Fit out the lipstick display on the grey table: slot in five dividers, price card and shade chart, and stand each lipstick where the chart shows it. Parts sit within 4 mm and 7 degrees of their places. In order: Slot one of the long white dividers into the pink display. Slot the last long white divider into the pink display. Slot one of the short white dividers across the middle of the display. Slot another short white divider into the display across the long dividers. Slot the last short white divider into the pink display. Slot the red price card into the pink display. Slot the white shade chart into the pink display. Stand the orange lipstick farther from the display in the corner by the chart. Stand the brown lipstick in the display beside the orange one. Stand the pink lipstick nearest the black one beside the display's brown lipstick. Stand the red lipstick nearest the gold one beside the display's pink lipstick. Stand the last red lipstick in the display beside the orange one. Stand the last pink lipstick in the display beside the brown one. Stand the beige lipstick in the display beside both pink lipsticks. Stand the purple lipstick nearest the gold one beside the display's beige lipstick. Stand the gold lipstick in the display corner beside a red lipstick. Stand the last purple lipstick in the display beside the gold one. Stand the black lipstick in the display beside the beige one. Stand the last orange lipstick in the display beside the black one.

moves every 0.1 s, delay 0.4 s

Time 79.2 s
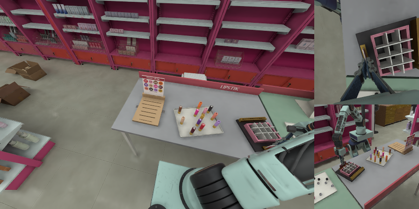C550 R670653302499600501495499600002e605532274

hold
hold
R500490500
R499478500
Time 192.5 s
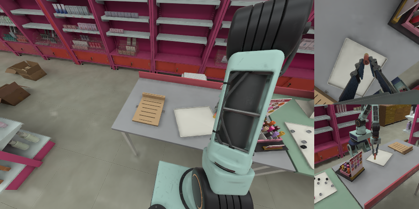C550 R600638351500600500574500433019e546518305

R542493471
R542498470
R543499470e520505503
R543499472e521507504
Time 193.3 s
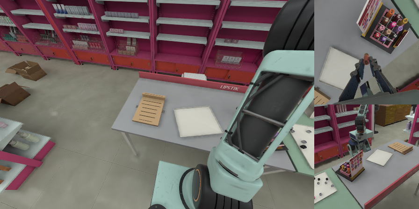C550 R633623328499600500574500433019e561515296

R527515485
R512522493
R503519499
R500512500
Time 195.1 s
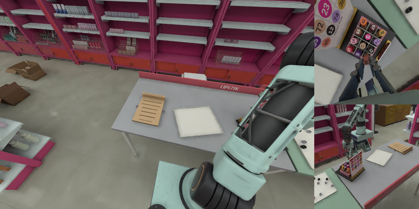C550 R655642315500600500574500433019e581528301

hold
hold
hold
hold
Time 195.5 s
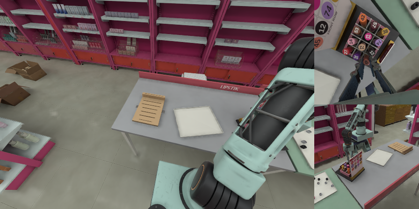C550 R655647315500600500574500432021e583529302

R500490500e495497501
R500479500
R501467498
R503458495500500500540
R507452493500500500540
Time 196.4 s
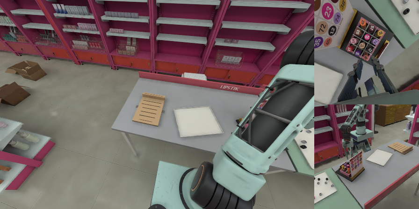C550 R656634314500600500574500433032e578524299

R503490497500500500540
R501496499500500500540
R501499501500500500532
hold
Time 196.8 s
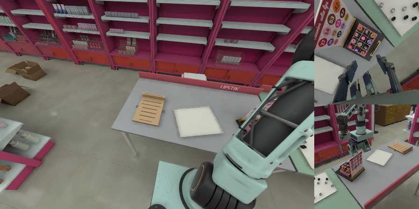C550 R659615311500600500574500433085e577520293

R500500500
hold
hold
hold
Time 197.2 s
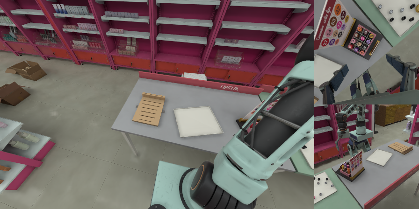C550 R659614310500600500574500433134e577519293

hold
hold
hold
hold
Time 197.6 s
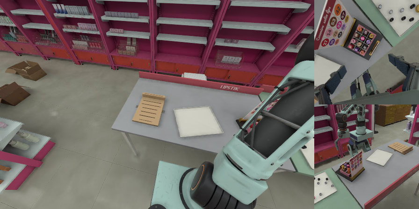C550 R659614310500600500574500433138e577519293

hold
hold
hold
hold
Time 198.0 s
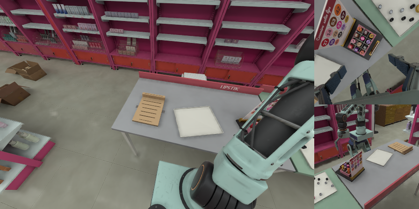C550 R659614310500600500574500433138e577519293

done
